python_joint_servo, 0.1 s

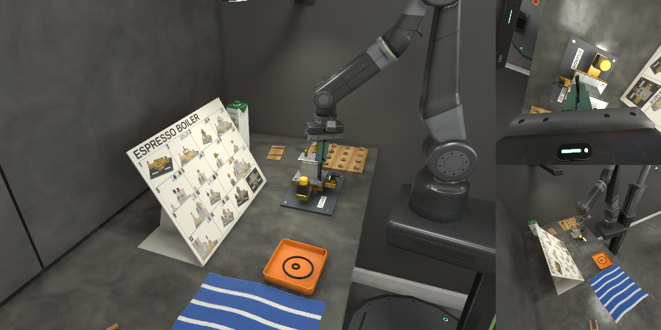R joints -14 20 111 1 48 -112, 407 25 158, 1 1 -100, 81 59 1, 4. Torso joints 480. Base. Camera 83 992 664, 47 -75 -46, -86 -51 -4
arm.servo_j([-0.252, 0.355, 1.936, 0.015, 0.841, -1.962])
arm.gripper.move(0.004)
torso.move(0.480)
base.move(0.000, 0.000, 0.000)

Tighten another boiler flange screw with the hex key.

arm.servo_j([-0.252, 0.358, 1.936, 0.014, 0.840, -1.957])
arm.gripper.move(0.000)
